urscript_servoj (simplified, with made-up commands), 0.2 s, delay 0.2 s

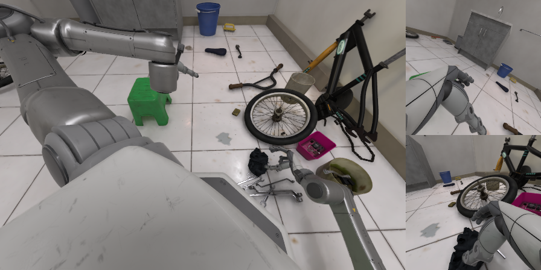R joints 22 32 -38 98 -124 38 -144, 531 18 93, -12 69 -71, 97 24 6, 79, tips 11 4 134, 25 99 135, 6 99 135, -11 44 71. L joints -33 98 34 144 -149 91 -13, 451 501 384, 86 6 -51, 6 -100 -2, 104, tips 9 10 133, 25 -112 135, 7 -113 135, -11 -113 131. Torso joints 11. Camera 103 51 698, 40 40 -82, 70 -71 0
right: servoj([0.3849, 0.5637, -0.6653, 1.7150, -2.1660, 0.6621, -2.5154])
right: rq_move(61)
right: set_thumb([0.011, 0.004, 0.134])
right: set_index([0.025, 0.099, 0.135])
right: set_middle([0.006, 0.099, 0.135])
right: set_ring([-0.011, 0.044, 0.071])
left: servoj([-0.5784, 1.7099, 0.5933, 2.5106, -2.6078, 1.5820, -0.2319])
left: rq_move(0)
left: set_thumb([0.009, 0.010, 0.133])
left: set_index([0.025, -0.112, 0.135])
left: set_middle([0.007, -0.113, 0.135])
left: set_ring([-0.011, -0.113, 0.131])
set_torso([0.011])

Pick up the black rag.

right: servoj([0.3598, 0.4889, -0.7243, 1.5869, -2.1746, 0.5578, -2.6000])
right: rq_move(97)
right: set_thumb([0.013, 0.013, 0.134])
right: set_index([0.025, 0.091, 0.135])
right: set_middle([0.006, 0.091, 0.135])
right: set_ring([-0.011, 0.043, 0.071])
left: servoj([-0.5782, 1.7098, 0.5947, 2.5105, -2.6066, 1.5823, -0.2329])
